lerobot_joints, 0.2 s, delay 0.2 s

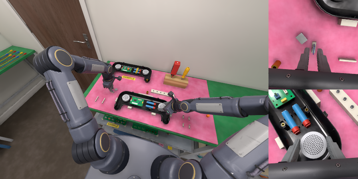R joints 16 41 20 122 -37 3 -29, 441 -74 48, 28 49 -82, 87 -49 0, 57. L joints 25 36 10 95 -35 48 -82, 477 345 56, 0 0 -100, -100 -2 0, 17. Torso joints 530. Base. Camera 44 22 716, 58 17 -80, 29 -96 0
{"right_j1.pos": 15.9, "right_j2.pos": 41.1, "right_j3.pos": 20.2, "right_j4.pos": 121.7, "right_j5.pos": -36.8, "right_j6.pos": 3.2, "right_j7.pos": -29.2, "right_grip.pos": 52, "left_j1.pos": 24.5, "left_j2.pos": 36.5, "left_j3.pos": 10.3, "left_j4.pos": 95.0, "left_j5.pos": -34.8, "left_j6.pos": 48.3, "left_j7.pos": -82.2, "left_grip.pos": 15, "t1.pos": 529.7, "forward.pos": 0.0, "left.pos": 0.0, "turn_left.pos": 0.0}

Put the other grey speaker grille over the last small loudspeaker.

{"right_j1.pos": 15.0, "right_j2.pos": 43.0, "right_j3.pos": 18.3, "right_j4.pos": 121.2, "right_j5.pos": -37.4, "right_j6.pos": 1.5, "right_j7.pos": -29.3, "right_grip.pos": 42, "left_j1.pos": 24.8, "left_j2.pos": 38.3, "left_j3.pos": 9.8, "left_j4.pos": 95.1, "left_j5.pos": -35.8, "left_j6.pos": 46.5, "left_j7.pos": -82.4, "left_grip.pos": 15, "t1.pos": 529.3, "forward.pos": 0.1, "left.pos": 0.0, "turn_left.pos": 0.0}
